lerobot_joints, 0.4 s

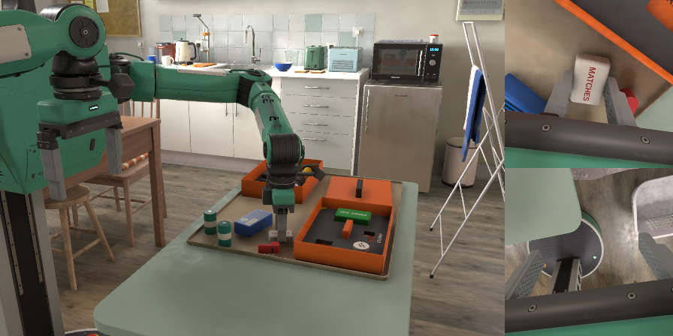R joints 112 60 -91 127 -70 98 -112, 431 -255 291, 0 0 -100, 0 -100 0, 110. L joints 84 39 -100 98 83 -77 85, 588 184 28, 0 0 -100, 42 -91 0, 36. Torso joints 584. Base. Camera 895 -741 510, -36 88 -31, 93 38 0
{"right_j1.pos": 112.2, "right_j2.pos": 60.0, "right_j3.pos": -91.4, "right_j4.pos": 126.6, "right_j5.pos": -70.4, "right_j6.pos": 97.5, "right_j7.pos": -112.2, "right_grip.pos": 100, "left_j1.pos": 83.7, "left_j2.pos": 39.3, "left_j3.pos": -100.0, "left_j4.pos": 98.5, "left_j5.pos": 83.0, "left_j6.pos": -76.8, "left_j7.pos": 85.3, "left_grip.pos": 33, "t1.pos": 583.6, "forward.pos": 0.0, "left.pos": 0.0, "turn_left.pos": 0.0}

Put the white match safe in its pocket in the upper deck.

{"right_j1.pos": 112.3, "right_j2.pos": 60.0, "right_j3.pos": -91.4, "right_j4.pos": 126.7, "right_j5.pos": -70.4, "right_j6.pos": 97.5, "right_j7.pos": -112.2, "right_grip.pos": 100, "left_j1.pos": 84.8, "left_j2.pos": 39.7, "left_j3.pos": -99.1, "left_j4.pos": 99.1, "left_j5.pos": 84.1, "left_j6.pos": -78.4, "left_j7.pos": 86.2, "left_grip.pos": 29, "t1.pos": 583.6, "forward.pos": 0.0, "left.pos": 0.0, "turn_left.pos": 0.0}
